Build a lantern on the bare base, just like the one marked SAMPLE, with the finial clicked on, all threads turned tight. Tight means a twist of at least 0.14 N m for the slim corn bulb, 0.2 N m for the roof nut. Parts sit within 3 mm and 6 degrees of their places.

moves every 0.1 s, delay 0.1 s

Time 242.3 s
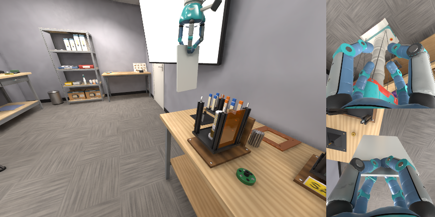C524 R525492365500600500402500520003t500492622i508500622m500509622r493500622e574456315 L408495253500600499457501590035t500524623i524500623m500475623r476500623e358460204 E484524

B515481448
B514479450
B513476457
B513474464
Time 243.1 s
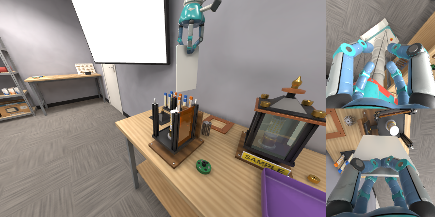C524 R525493365500600500402500520003t500492622i508500622m500509622r493500622e574456314 L408495253500600499457501590035t500524623i524500623m500475623r476500623e358460202 E484524

R499497499 B506467511
L500498496
hold
hold
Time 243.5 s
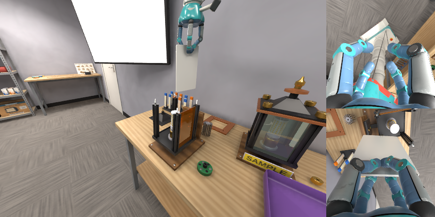C524 R524492365500600500402500520003t500492622i508500622m500509622r493500622e573455315 L408495252500600499457500590035t500524623i524500623m500475623r476500623e358460203 E484524

hold
Rt501525480i461500453m501462459
hold
hold
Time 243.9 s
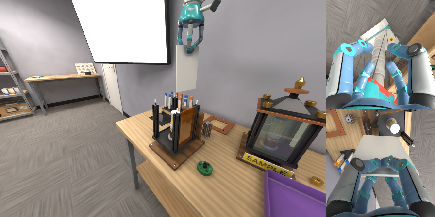C524 R524492365500600500402500520003t500492622i508500622m500509622r493500622e573455314 L408495253500600499457501590035t500524623i524500623m500475623r476500623e358460203 E484524

hold
hold
R500499499500490500500t501525480m501462459 B500500500
R501499499499479501500t501525480m501462459
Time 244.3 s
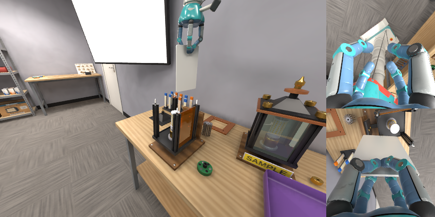C524 R524493365500600500401500514003t500492622i508500622m500509622r493500622e573456314 L408495253500600499457501590035t500524623i524500623m500475623r476500623e358460202 E484524

R505498499498471501500t501525480m501462459
R500500500498464501500m501462459 L500499498
R498502502498462502500i461500452m501462459
R500501500499462502500m501462459
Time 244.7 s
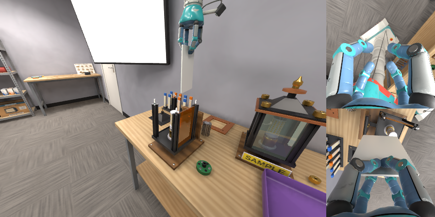C524 R525494366499600496410497458003t500492622i508500622m500509622r493500622e572457314 L408495252500600499457501590035t500524623i524500623m500475623r476500623e359459202 E484524

R503499498499462502500m501462459
R504499498499462503500t501525481m501462459
R503500500500463503500t501525481m501462459e501499501 L500498501
R503501502500462503500t501525481m501462459
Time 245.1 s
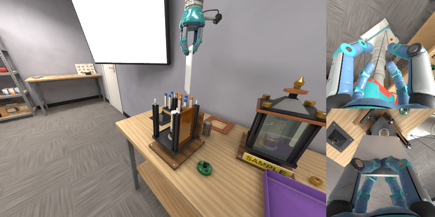C524 R526494366498600494448493415003t500492622i508500622m500509622r493500622e572458315 L408495253500600499457501590035t500524623i524500623m500475623r476500623e358460203 E484524

R502500501500462503500t501525481m501462459
R502500499501465502500t501525481m501462459 L501499498
R501500498501471502500t501525481m501462459
R501501499501479501500t501525481m501462459
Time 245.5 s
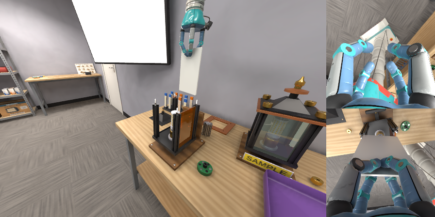C524 R526495366497600493494493400003t500492622i508500622m500509622r493500622e572459315 L408495253500600499457501590035t500524623i524500623m500475623r476500623e358460203 E484524

R501501500501489501500t501525481m501462459
Rt501525481m501462459
R501498499500500500500t501525481m501462459
R500497498t501525481m501462459
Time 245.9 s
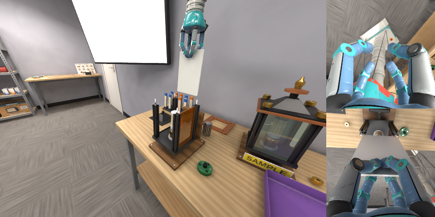C524 R526496367497600493500493400003t500492622i508500622m500509622r493500622e572459315 L408495253500600499457501590035t500524623i524500623m500475623r476500623e358460203 E484524

R499499499t501525481m502462459
R498505499t501525481m502462459
R498513498501500499500t501525481m502462459
R497516498t501525481m502462459
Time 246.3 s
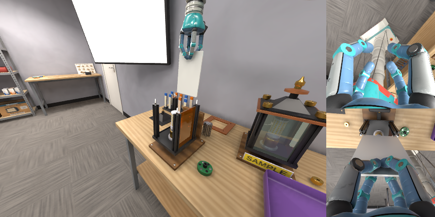C524 R525500366498600494500494400003t500492622i508500622m500509622r493500622e572461315 L408495253500600499457501590035t500524623i524500623m500475623r476500623e358460203 E484524

R497515498t501525481m502462459
R498510498t501525481m502462459e501503501
R499505498t501525481m502462459
R500503499t501525481m502462459
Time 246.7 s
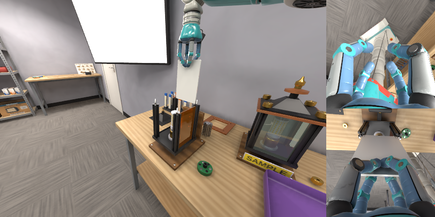C524 R525505366498600494500494400003t500492622i508500622m500509622r493500622e573463316 L408495253500600499457501590035t500524623i524500623m500475623r476500623e358460203 E484524

R501503499t501525481m502462459
R501502499t501525481m502462459
Rt501525481m502462459
Rt501525481m502462459
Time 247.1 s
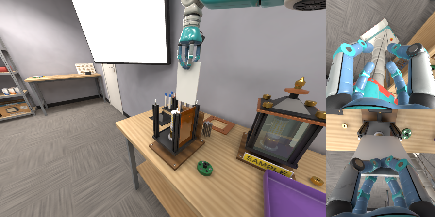C524 R525507366498600494500494400003t500492622i508500622m500509622r493500622e573464316 L408495253500600499457501590035t500524623i524500623m500475623r476500623e358460203 E484524

R500497499t501525481m502462459
R500499499t501525481m502462459
R500510499t501525481m502462459
R500523499t501525481i461500451m502462459
R501533499t501525481m502462459
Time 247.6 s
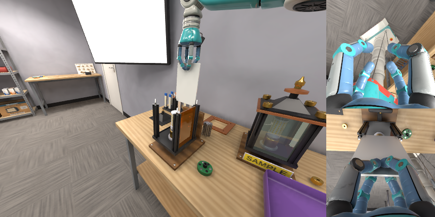C524 R525510366498600494500494400003t500492622i508500622m500509622r493500622e574467316 L408495253500600499457501590035t500524623i524500623m500475623r476500623e358460203 E484524

R501538499t501525481m502462459
R501540499t501525481m502462459
R500540499501500499500t501525481m502462459
R501540499t501525481m502462459e500519499
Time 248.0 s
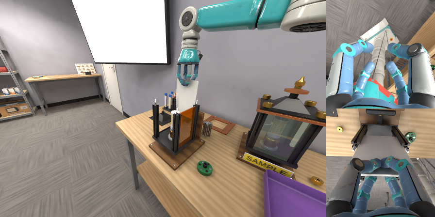C524 R525528366498600494500494400003t500492622i508500622m500509622r493500622e575477316 L408495253500600499457501590035t500524623i524500623m500475623r476500623e358460203 E484524

R501537500t501525481m502462459e499517498
R501531500t501525481m502462459e498515498
R502523500t501525481m502462459
R502515500t501525481m502462459
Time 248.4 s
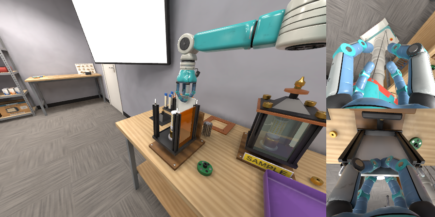C524 R525545366499600494500494400003t500492622i508500622m500509622r493500622e574484315 L408495253500600499457501590035t500524623i524500623m500475623r476500623e358460203 E484524

R501509500t501524481m502462459
R502504500t501524481m502462459
Rt501524481m502462459
Rt501524481m502462459
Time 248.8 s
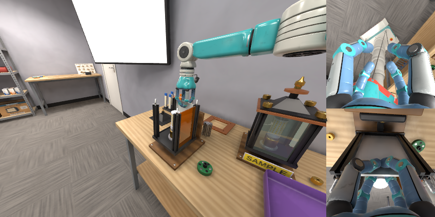C524 R525548366499600495500495400003t500492622i508500622m500509622r493500622e574485315 L408495253500600499457501590035t500524623i524500623m500475623r476500623e358460203 E484524

Rt501524481m502462459
R502500500t501519487i465500466m502468472r532500471
Rt500507496i485500491m501487492r513500492
Rt500499500i501500500m500501500r499500500
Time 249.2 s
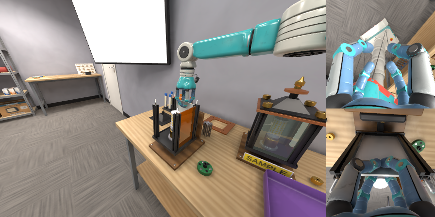C524 R525548366499600495500495400004t500492622i508500622m500509622r492500622e574485315 L408495253500600499457501590035t500524623i524500623m500475623r476500623e358460203 E484524

Rt500498500i502500500m500502500r498500500
Rt500497500i503500500m500502500r498500500
hold
Ri502500500m500501500
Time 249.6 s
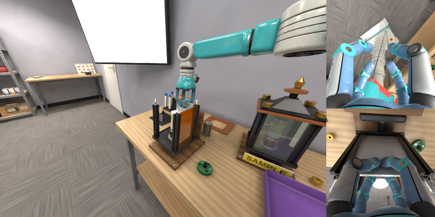C524 R525548366499600495500495400010t500489622i510500622m500512622r489500623e574485315 L408495253500600499457501590035t500524623i524500623m500475623r476500623e358460203 E484524

hold
Rt500497500i505500500m500504500r495500499
R501497499t500492500i509500500m500510500r489500499
R501492499t500492501m500511500r488500500
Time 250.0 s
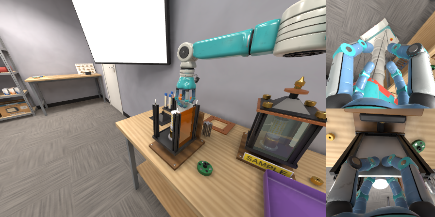C524 R525548366499600495500495400014t500487622i513500622m500514622r487500622e574485315 L408495253500600499457501590035t500524623i524500623m500475623r476500623e358460203 E484524

R501480499i506500501r492500501
R503469497m500502501r498500501
R514463493500504500500
R527463488500508500500
